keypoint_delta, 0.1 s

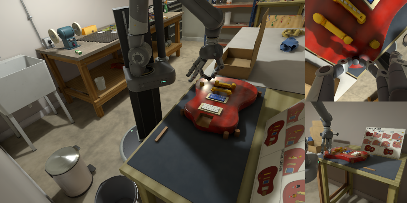R 260 450 836, 0 100 -1, -100 0 1, 17, tips 0 -22 175, 30 105 172, 0 17 177, -30 108 170. Base. Camera 1386, -7 58 81, 99 11 0

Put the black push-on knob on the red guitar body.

R500503500485500500515500500t500508497i500503498m500487495r500501500
